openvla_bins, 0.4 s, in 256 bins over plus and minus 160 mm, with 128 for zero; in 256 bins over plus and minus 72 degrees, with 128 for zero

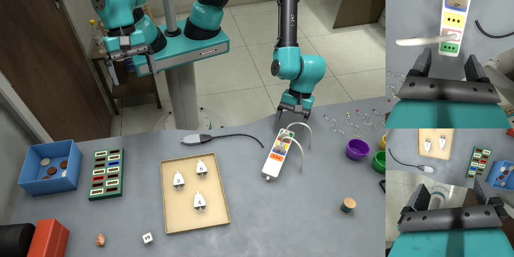R -157 -145 730, 18 87 46, -89 35 -31, 94. L 331 -21 935, -11 85 51, -87 -33 37, 72. Camera 799, -8 -64 -76

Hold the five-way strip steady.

128 128 128 128 128 128 255 129 140 139 128 127 128 195
